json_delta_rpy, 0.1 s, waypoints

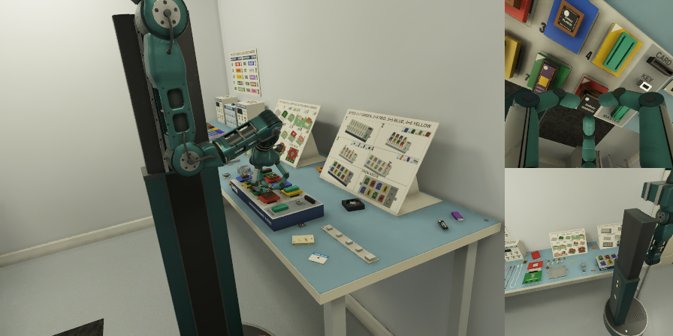R -4 258 83, 4 2 -100, 100 0 4, 33, tips 0 -24 135, 22 13 137, -22 13 137. Base. Camera 934 -130 509, -89 32 -32, 37 92 -11

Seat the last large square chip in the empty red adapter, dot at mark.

{"arm": {"position": {"x": -1.5, "y": -3.1, "z": -6.1}, "rotation": {"roll": -0.3, "pitch": 0.2, "yaw": -0.1}, "grip": 0.12, "thumb": {"thumb_x": 0.0, "thumb_y": 0.0, "thumb_z": -0.1}, "index": {"index_x": -3.0, "index_y": -2.0, "index_z": -1.8}, "middle": {"middle_x": 3.0, "middle_y": -2.0, "middle_z": -1.8}}, "base": {"forward": 0.2, "left": 0.0, "turn_left": 0.0}}
